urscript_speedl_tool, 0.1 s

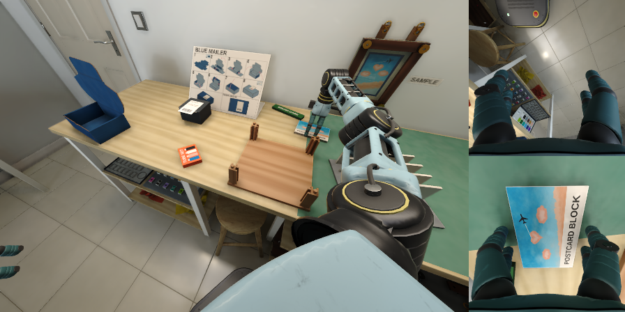R 373 449 605, 0 100 0, -48 0 -88, 112, tips 19 -66 131, 19 66 131, -19 66 131, -19 -66 131. L -427 314 11, 8 99 6, -80 10 -58, 112, tips 19 66 131, 19 -66 131, -19 -66 131, -19 66 131. Base. Head -36 47. Camera 1275, 0 73 68, 100 0 0

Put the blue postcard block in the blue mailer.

speedl(in_tool([0.002, 0.003, 0.005, 0.00, 0.00, 0.00]), a=5) # right
rq_move(0) # right
set_thumb([0.000, 0.000, 0.000]) # right
set_index([0.000, 0.000, 0.000]) # right
set_middle([0.000, 0.000, 0.000]) # right
set_ring([0.000, 0.000, 0.000]) # right
speedl(in_tool([0.000, 0.000, 0.000, 0.00, 0.00, 0.00]), a=5) # left
rq_move(0) # left
set_thumb([0.000, 0.000, 0.000]) # left
set_index([0.000, 0.000, 0.000]) # left
set_middle([0.000, 0.000, 0.000]) # left
set_ring([0.000, 0.000, 0.000]) # left
set_base([0.000, 0.000, 0.00])
set_head([0.00, 0.00])
